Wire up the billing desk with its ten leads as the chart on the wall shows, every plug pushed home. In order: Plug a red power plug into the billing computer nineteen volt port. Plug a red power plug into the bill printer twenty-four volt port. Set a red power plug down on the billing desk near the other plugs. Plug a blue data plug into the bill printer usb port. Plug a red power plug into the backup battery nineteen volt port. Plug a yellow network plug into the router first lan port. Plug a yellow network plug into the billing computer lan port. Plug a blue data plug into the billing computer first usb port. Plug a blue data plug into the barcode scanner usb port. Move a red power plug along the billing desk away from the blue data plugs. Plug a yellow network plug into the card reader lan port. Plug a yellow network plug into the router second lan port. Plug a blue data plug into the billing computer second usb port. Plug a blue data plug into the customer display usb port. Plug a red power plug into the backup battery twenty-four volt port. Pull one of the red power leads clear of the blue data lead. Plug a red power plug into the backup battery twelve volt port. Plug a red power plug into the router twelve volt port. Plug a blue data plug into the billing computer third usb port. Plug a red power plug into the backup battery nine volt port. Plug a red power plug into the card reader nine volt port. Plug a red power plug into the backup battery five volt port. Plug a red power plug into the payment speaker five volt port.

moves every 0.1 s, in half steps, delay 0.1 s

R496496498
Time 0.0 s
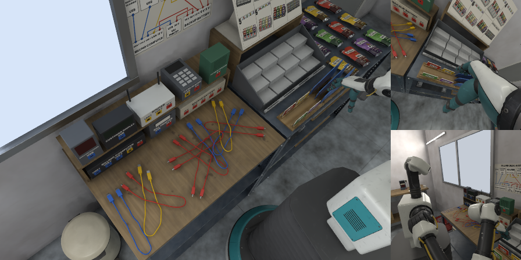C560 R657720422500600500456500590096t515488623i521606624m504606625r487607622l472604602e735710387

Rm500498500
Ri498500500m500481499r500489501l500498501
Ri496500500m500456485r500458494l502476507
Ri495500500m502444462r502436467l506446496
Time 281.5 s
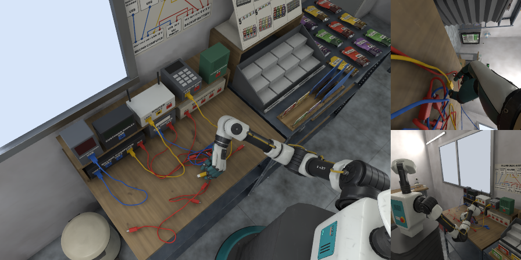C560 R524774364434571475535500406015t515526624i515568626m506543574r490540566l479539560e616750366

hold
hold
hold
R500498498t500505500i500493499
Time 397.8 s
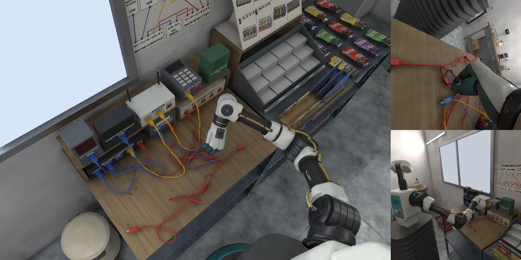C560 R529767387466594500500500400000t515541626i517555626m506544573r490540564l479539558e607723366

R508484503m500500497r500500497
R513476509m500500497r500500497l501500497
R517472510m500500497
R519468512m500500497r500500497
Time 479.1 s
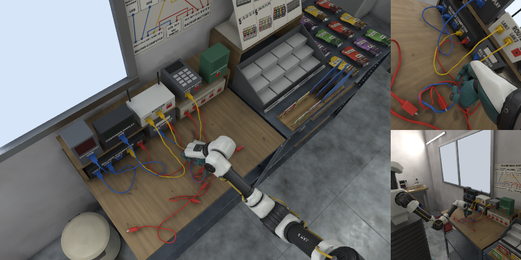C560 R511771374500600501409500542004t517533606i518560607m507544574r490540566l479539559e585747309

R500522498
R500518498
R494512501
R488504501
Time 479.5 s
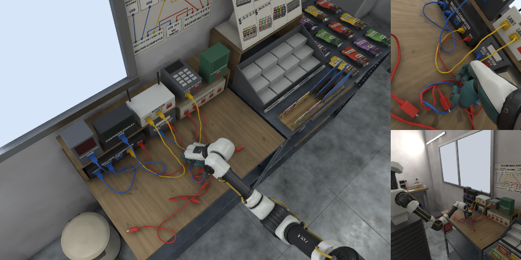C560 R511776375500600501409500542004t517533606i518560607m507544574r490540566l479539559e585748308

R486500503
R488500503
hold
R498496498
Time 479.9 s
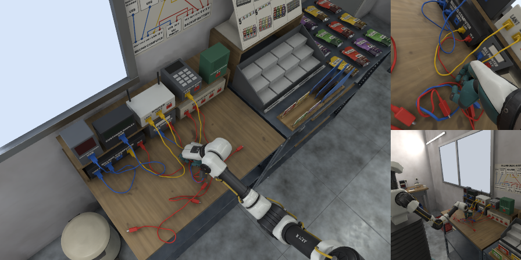C560 R509777376500600501409500542004t517533606i518560607m507544574r490540566l479539559e582747308

R504496496
R507498493
R508498495
hold
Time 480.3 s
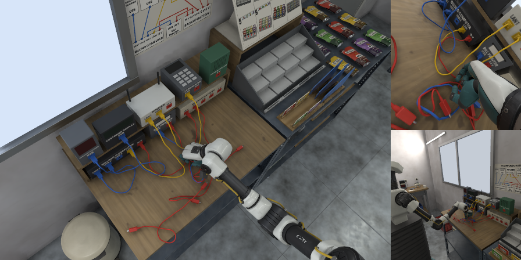C560 R510777375500600501409500542004t517533606i518560607m507544574r490540566l479539559e583748308

R502496498
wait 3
R500498496
R500500496
R500502496
R502500498
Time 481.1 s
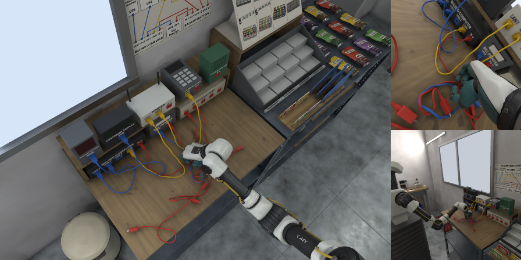C560 R510777375500600501409500542004t517533606i518560607m507544574r490540566l479539559e583748308

R502500498
R502500498
R500500498
R500500498
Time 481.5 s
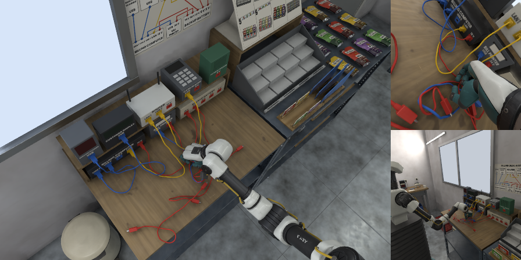C560 R510778375500600501409500542004t517533606i518561607m507544574r490540566l479539559e583748308

R500500498
hold
R500500496
hold
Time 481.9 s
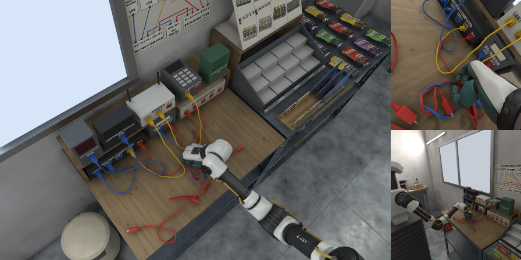C560 R510779375500600501409500542004t517533606i518561607m507544574r490540566l479539559e583748308

hold
hold
R502488498
R504480496
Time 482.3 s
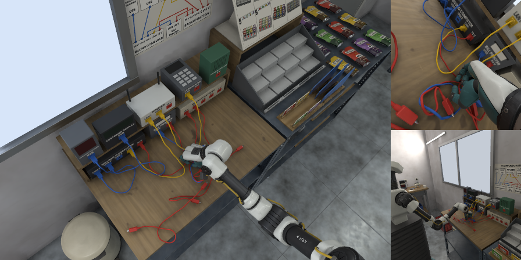C560 R510779375500600501409500542004t517533606i518561607m507544574r490540566l479539559e583748308

R509482489
R516490480
R516498482
R513502489
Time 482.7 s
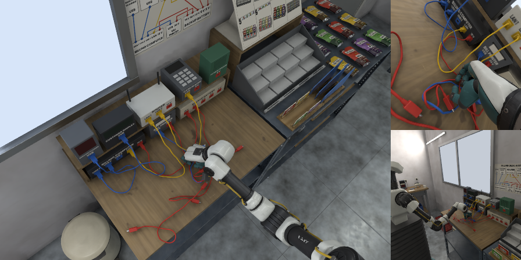C560 R512777373500600501409500542004t517533606i518561607m507544574r490540566l479539559e586749307

R505506493
R502506496
R498506498
R496506500
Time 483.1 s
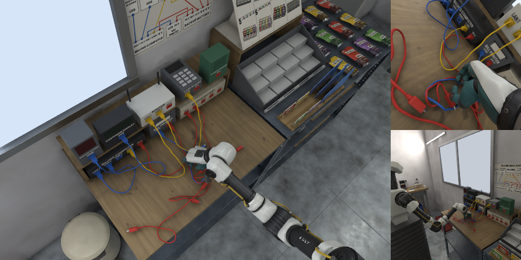C560 R513778372500600501409500542005t517533606i518561607m507544574r490540566l479539559e588750306

R494506501
R492508501
hold
Rt501500500
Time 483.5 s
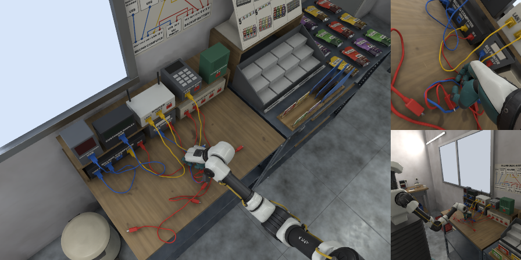C560 R512778373501600501409500542004t516533606i518561607m507544574r490540566l479539559e585749307

R500506496500500500500
hold
hold
Rt502500500
hold
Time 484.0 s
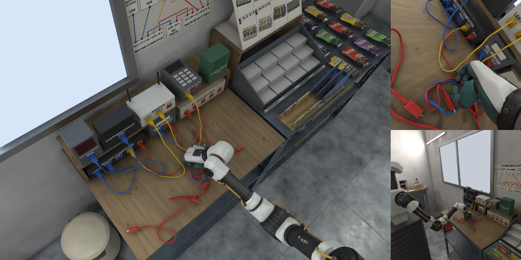C560 R512779373501600501409501542004t516533606i518561607m507544574r490540566l479539559e585749307

R501502494
Rt503500501
hold
hold
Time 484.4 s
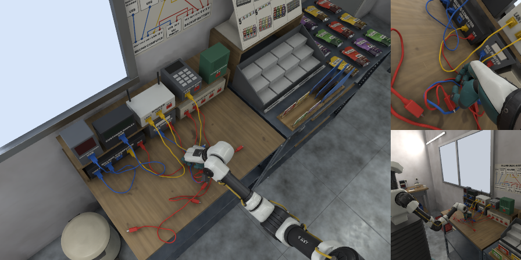C560 R512779373501600501409500542004t517533606i518561607m507544574r490540566l479539559e585749307

R500500496
hold
Rt502499500
hold
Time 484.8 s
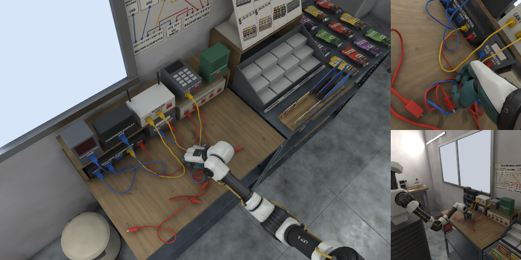C560 R511778373501600501409500542004t518534607i518561607m507544574r490540566l479539559e585749307

Rt501499500
Rt500499500
Rt500499501
hold
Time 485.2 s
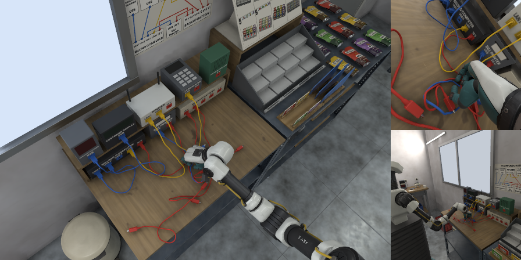C560 R511778373501600501409500542004t519533606i518561607m507544574r490540566l479539559e585749307

Rt499499501
hold
R500496498
R502492498500494500500
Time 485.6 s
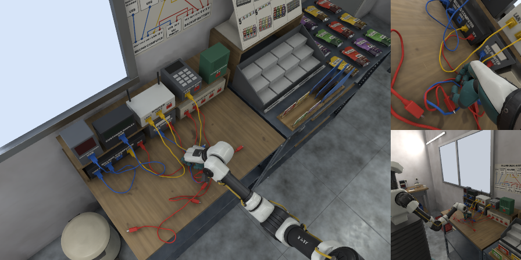C560 R511778373501600501409500542004t518533607i518561607m507544574r490540566l479539559e585749307

R504490500500486500500t499499500
R506488503500476502500t500500499
R507490505500468502500
R507494505500462500500
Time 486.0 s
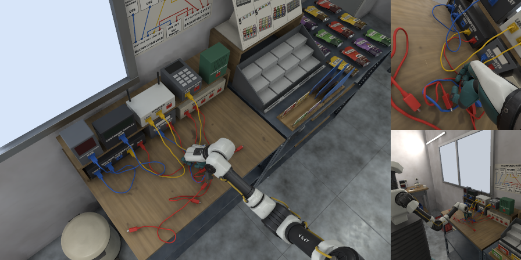C560 R512777374500600501405500531005t518532606i518561607m507544574r490540566l479539559e586748309

R504496504500460500500
R504496502500462500500
R504496502500466500500
R502500500500476500500
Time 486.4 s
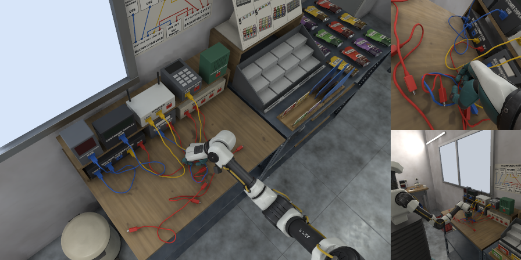C560 R513777375500600501400500501005t518533606i518561607m507544574r490540566l479539559e586743316

R500502500500484502500
R500506498
R500506498500498500500
R498506496
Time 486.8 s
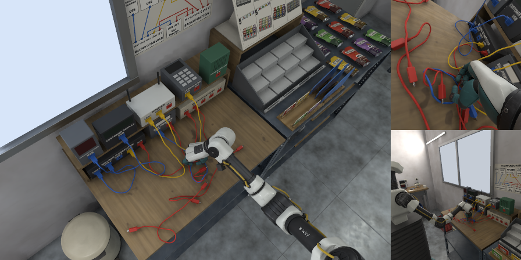C560 R513779375500600501400500494005t518533606i518561607m507544574r490540566l479539559e585742316

R494504497
hold
R498500496
Ri499502502
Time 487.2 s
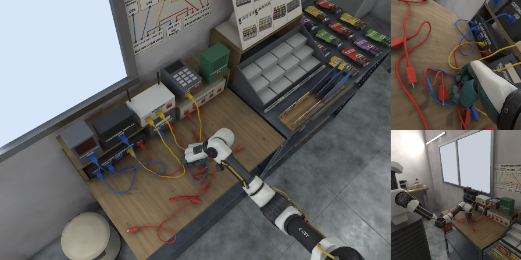C560 R512780375500600501400500494004t518532606i519559606m507544574r490540566l479539559e584742316

hold
Ri499503502
hold
Ri499504502
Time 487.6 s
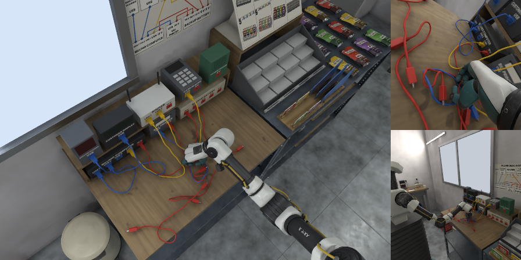C560 R512780375500600501400500494004t518532606i518559607m507544574r490540566l479539559e584742316

Ri499504503
hold
Ri499505503
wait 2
Ri499505503
R500498498
Ri499506503
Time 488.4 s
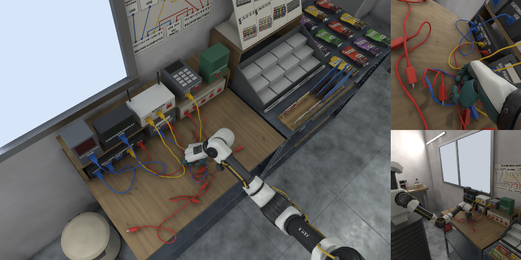C560 R512780375500600501400500494004t518533606i518560607m507544574r490540566l479539559e584742316

hold
hold
hold
R504502496
R505502493
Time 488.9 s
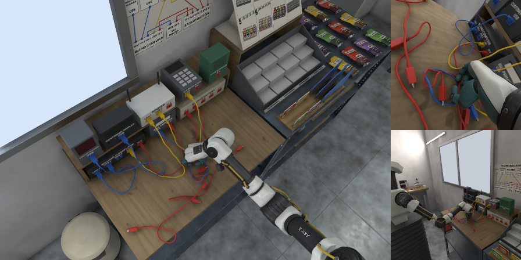C560 R512779375500600501400500494005t518533606i518562608m507544574r490540566l479539559e584742316

R509502491
R509502489i499502502
R509502489
R509504489i500499501
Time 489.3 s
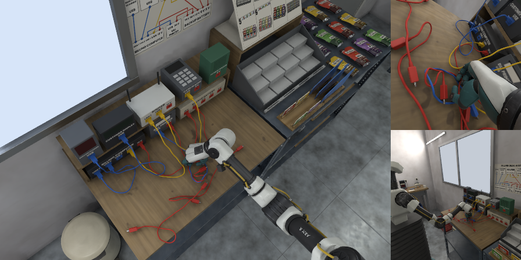C560 R513779374499600502400499494007t518532606i517565609m507544574r490540566l479539559e587743316

hold
R505504493i500498500
R506500495i500497500
R506496495i500496500
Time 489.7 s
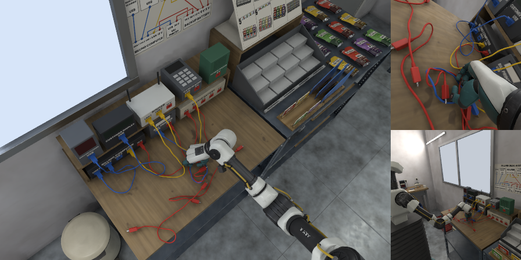C560 R514779374499600501400499494007t518532606i517565609m507544574r490540566l479539559e587743316

R500494498
R494492503i500497499
R490494505i500498499
R490496503i500499499
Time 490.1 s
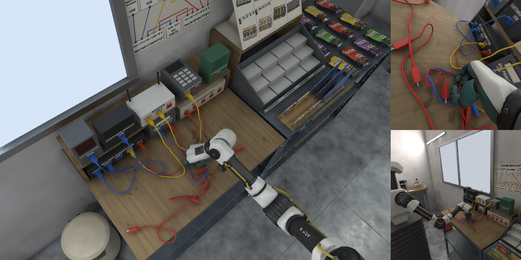C560 R514779374500600501400500494005t518533606i518561609m507544574r490540566l479539559e586743316

R494502501i500500499
R498504498
hold
hold
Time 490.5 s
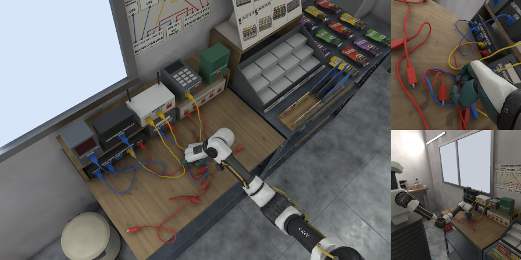C560 R512779375500600501400500494004t518533606i518560608m507544574r490540566l479539559e584742316

R502500498i500501501
hold
hold
hold
hold
Ri499502501
hold
hold
Ri499502502
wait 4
R500498498i499502502
hold
hold
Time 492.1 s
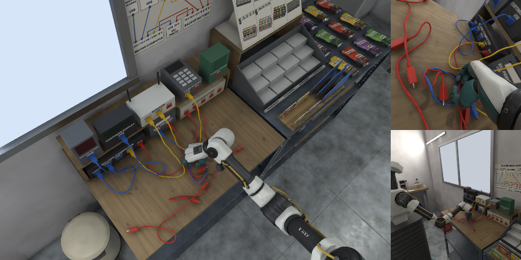C560 R512779375500600501400500494005t518533606i518560608m507544574r490540566l479539559e584742316

Rt499505500i500496501
hold
Rt500504500i501495500
Rt500502500i501495500
Ri500495500
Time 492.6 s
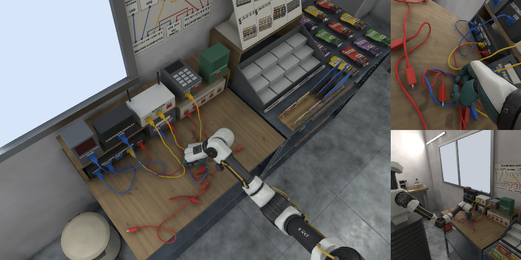C560 R512779375500600501400500494000t517537606i518557608m507544574r490540566l479539559e584742316

Rt500501500i500495500
Rt500502500i500495499
R504500498t500504500i501495499
Ri501496499
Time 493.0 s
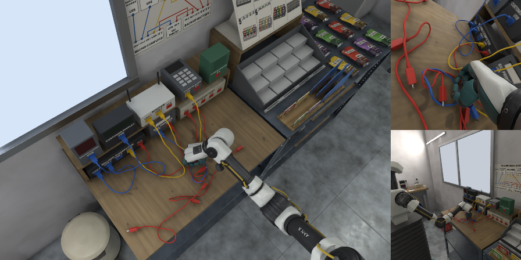C560 R512779375500600501400500494000t517538606i519552608m507544574r490540566l479539559e584742316

Rt500504500i500500501
R502500496t501505500
hold
Rt501505499
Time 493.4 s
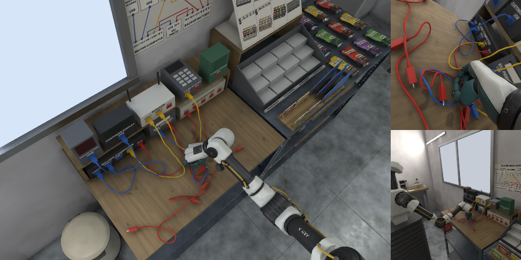C560 R512779375500600501400500494000t517541607i519551608m507544574r490540566l479539559e585742316

Rt501506499
hold
Rt501503498i500497499m500500499
R498500498t502505496i501495497m500500497r500500497l501500498
hold
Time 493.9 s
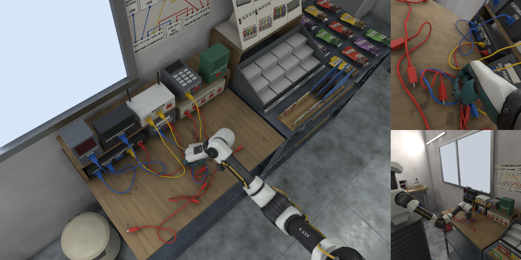C560 R513779375500600501400500494000t516542607i519552608m507544574r490540566l479539559e585742316

Rm500500497r500500497l501500497
Rm500500497r500500497
Rm500500497r500500497l500500498
Rm500500497r500500497l500500498
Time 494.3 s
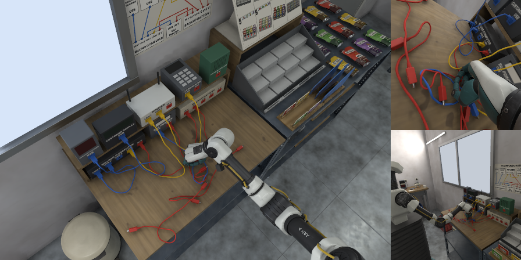C560 R512779375500600501400500494000t517542606i520551608m507544570r490540562l479539556e584742316

Rm500500497r500500497l500500498
Rm500500497r500501498l500501498
Rm500500497r500501498
Rm500501498l500501499
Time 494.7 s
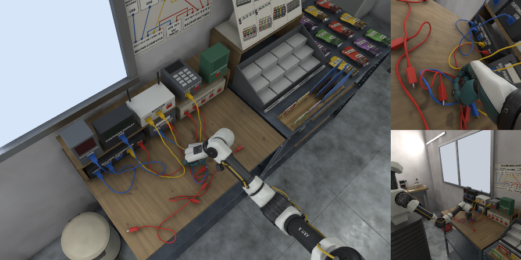C560 R512780375500600501400500494000t517542606i520551608m507544566r490540559l479540554e584742316

R500494498r499501499l500501499
R500490496l500501499
R500486496r500501499
R500482496
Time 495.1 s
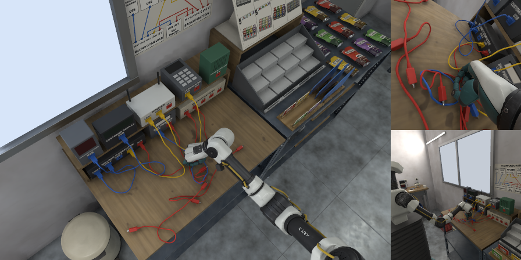C560 R512779375500600501400500494000t517542607i520552608m507545565r490542558l478541552e585742316

R501480494
R499480492r500501500
R499482492
R499484494
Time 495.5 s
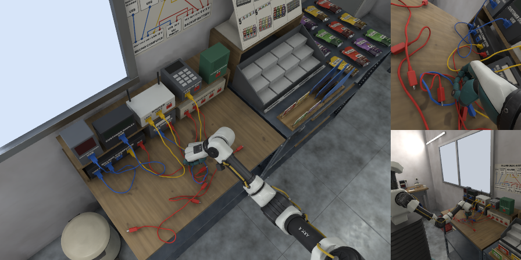C560 R512776374500600501400500494000t517542607i520552608m507545565r490542557l478541552e585742316

R499486494
hold
Rt501504499i500497499
Rt501503499i500498499m500499501r500499501l501499501
Rt501503498m500499502r500499502
R500496498t501503498m500499503l500499502
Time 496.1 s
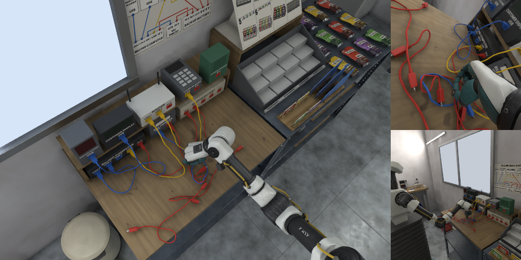C560 R512774374500600501400500494000t517541607i519552608m507545565r490542558l478541552e585742317

Rr500500502
Rt501502498l500500501
Ri501498498
R500496496500498500500
R499498494500486500500t500499499i500502499m500500502r500499501l501500501
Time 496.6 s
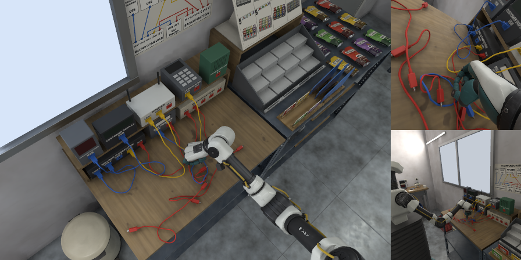C560 R512774374500600501400500494000t517541606i520552608m507544568r490542560l478540554e585742317

R497500490500474500500t500494500i499507501m500500505r500500502l500500502
R497504490500466500500t500490500i498510501m500500506
R495506488500464500500r500500502l500500502
R497508492500464500500t500495500r500500502
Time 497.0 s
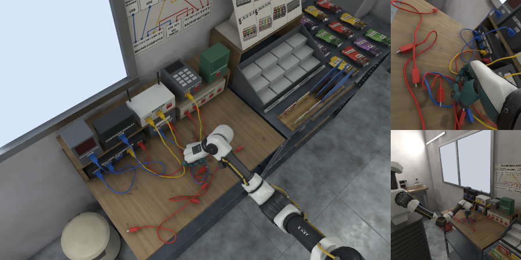C560 R511775372500600501403500476003t517534606i518560608m507543573r490542562l478540556e581739318

R498510496500466500500t500499501i500501500l500500502
R500514498500478500500r500500502
R502514498
R506508497500498500500i500499500l500499501
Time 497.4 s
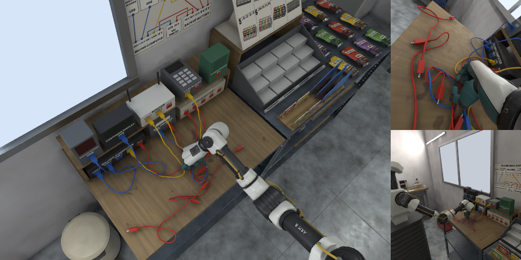C560 R511778372500600501409500458006t517532607i518562608m507544574r490541564l478540558e577736320

R510502499t501501500r500499501
R514500499i500498500
R514500499l501500501
R514500501
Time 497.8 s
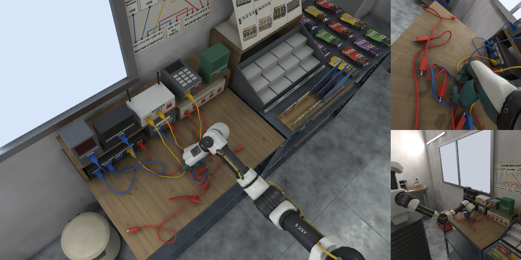C560 R512779372499600501410500457005t518533607i518562608m507544574r490540566l478539559e579736320

R512500501
Ri500498499
hold
R504500498t499500499
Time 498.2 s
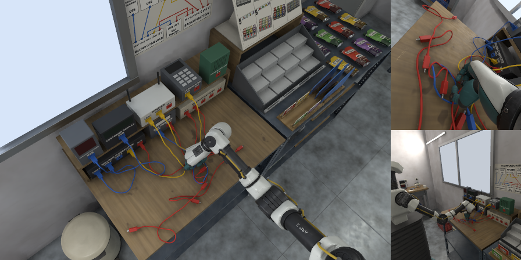C560 R514779372499600501410500457005t518533607i518562608m507544574r490540566l479539560e580736320

hold
hold
hold
Rt500500501
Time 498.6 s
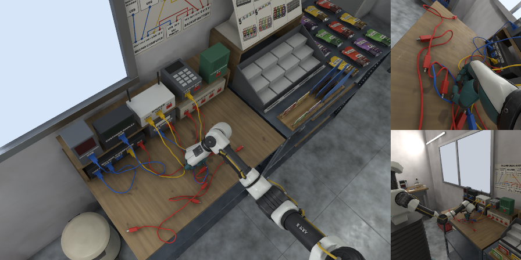C560 R514780373499600501410500457004t517533606i518561607m507544574r490540566l479539560e580736320

Ri500498501
R502500498
hold
hold
Ri500499500
R502498498
hold
R502500498
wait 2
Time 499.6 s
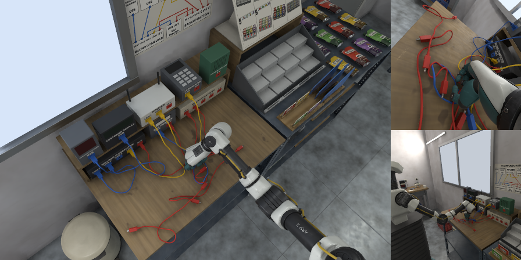C560 R514779373499600501410500457004t517533607i518560608m507544574r490540566l479539560e580736321

R504498498i500500501
hold
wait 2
R500486496i500500499
R500474496
